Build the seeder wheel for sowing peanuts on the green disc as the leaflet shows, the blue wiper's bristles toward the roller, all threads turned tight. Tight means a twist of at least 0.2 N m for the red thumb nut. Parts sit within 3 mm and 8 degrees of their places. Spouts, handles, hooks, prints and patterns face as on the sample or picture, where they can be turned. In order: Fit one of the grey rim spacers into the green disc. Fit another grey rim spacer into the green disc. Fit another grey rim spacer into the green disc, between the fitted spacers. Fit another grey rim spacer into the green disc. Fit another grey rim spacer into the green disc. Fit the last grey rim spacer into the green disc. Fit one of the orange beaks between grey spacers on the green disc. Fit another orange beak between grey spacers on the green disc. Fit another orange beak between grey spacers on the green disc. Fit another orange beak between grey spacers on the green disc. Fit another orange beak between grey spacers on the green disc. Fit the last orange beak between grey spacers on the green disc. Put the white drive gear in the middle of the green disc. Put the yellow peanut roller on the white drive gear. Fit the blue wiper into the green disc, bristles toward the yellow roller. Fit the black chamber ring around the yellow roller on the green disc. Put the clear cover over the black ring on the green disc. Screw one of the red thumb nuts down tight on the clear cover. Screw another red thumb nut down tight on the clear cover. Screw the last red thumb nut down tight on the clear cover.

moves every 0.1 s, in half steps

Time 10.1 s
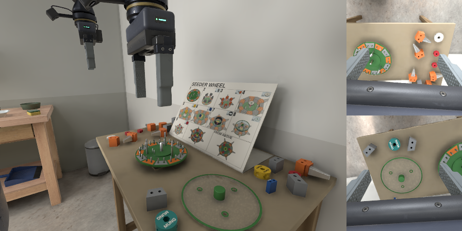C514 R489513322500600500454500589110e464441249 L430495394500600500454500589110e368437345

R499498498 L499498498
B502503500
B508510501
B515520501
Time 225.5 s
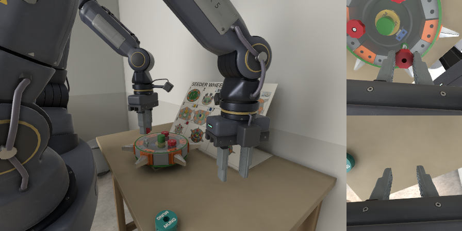C514 R530554324500600500598500522038e475441312 L476549381500600500460500408027e419436387

L497530499e522510472
L498520501e516508478
L498512501e510506486
L497506499e508504491
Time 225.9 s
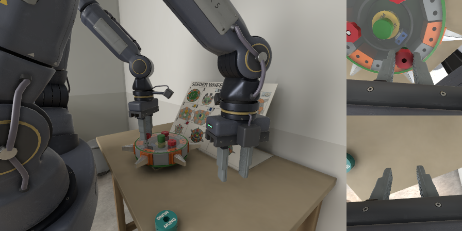C514 R530554324500600500598500522038e475441312 L476554381500600500460500408027e422437382

L498506501
L498506501
L498506501
hold
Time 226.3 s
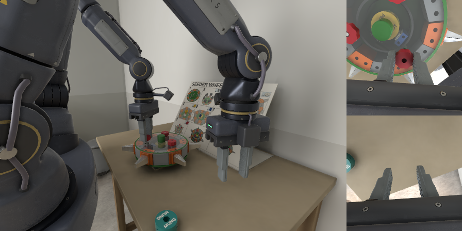C514 R530554324500600500598500522038e475441312 L476555381500600500460500408027e423438382

hold
hold
L498502501
L498508501
L498510501
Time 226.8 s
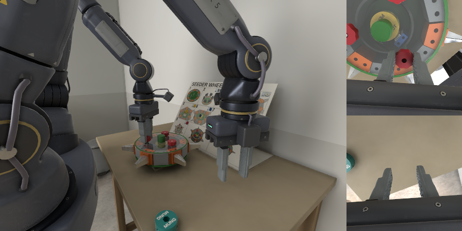C514 R530554324500600500598500522038e475441312 L476556381500600500460500408027e424438382

L498508501500506500500
L496504501500532500500
L496506501500564500500
L496506501500594500500
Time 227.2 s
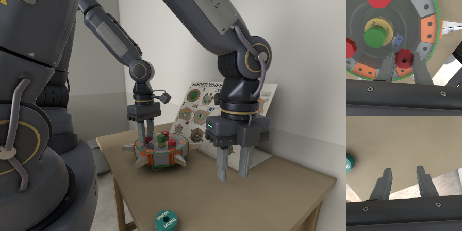C514 R530554323500600500598500522038e475441312 L476557381500600500433500425027e425438384

L496506501500612500500
L496506501500620500500
L496506501500622500500
L496506501500622500500
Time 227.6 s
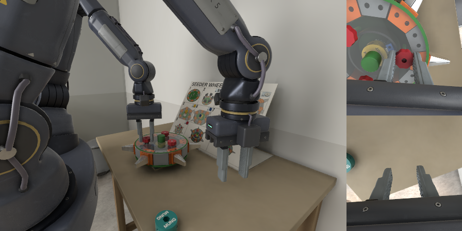C514 R530554324500600500598500522038e475441312 L476557381500600500400500503027e426439393

L496506501500624500500
L497506503500622500500
L497506503500626500500
L497506503500624500500
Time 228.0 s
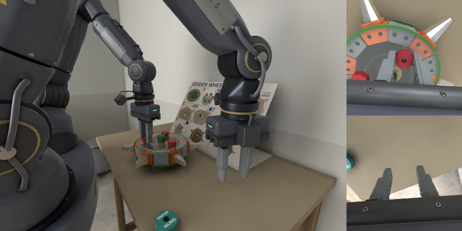C514 R530554323500600500598500522038e475441312 L476557381500600500440500580027e426441402

L499506503500622500500
L499506503500620500500e510518543
L499506503500622500500
L499506503500624500500
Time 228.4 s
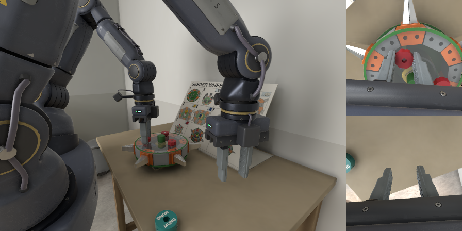C514 R530554324500600500598500522038e475441312 L476557381500600500525500597027e428444410

R498498501 L499506503500622500500
L499506503500622500500
L498506501500624500500
L498506501500624500500
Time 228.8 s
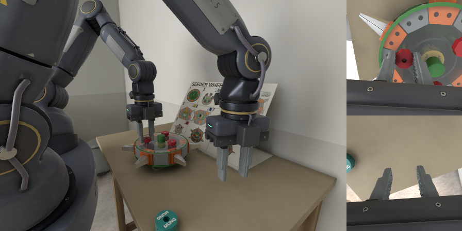C514 R530554324500600500598500522038e475441312 L476557381500600500591500542027e429447418

L498506501500622500500
L498506501500624500500
L498506501500624500500
L498506501500624500500e513532540
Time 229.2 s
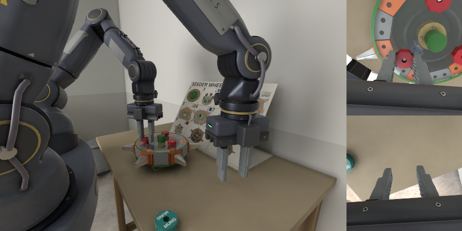C514 R530554324500600500598500522038e475441312 L476557381500600500589500455027e430452424

L498506501500620500500
L498506501500622500500
L498506501500620500500
L498506501500604500500
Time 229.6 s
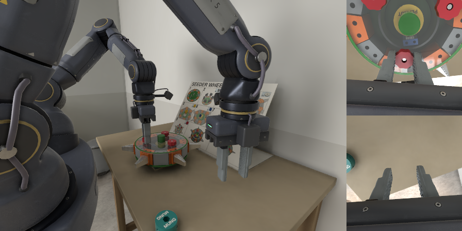C514 R530554324500600500598500522038e475441312 L476557381500600500524500403027e432458432

L498506501500584500500
L498506501500550500500
L498506501500518500500
hold
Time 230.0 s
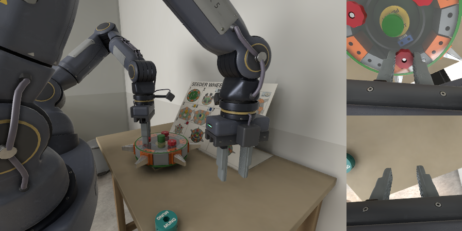C514 R530554324500600500598500522038e475441312 L476557381500600500494500400027e433461434

hold
L498506501500500500512
hold
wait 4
L498504501
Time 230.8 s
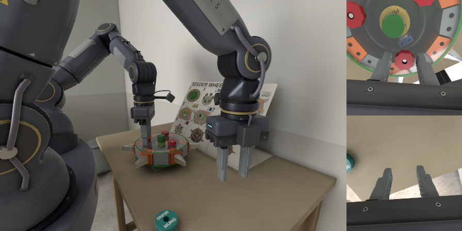C514 R530554324500600500598500522038e475441312 L476558381500600500494500400039e433461434

hold
L498498501500484500500
L498498501500454500500
L497496499500420500500
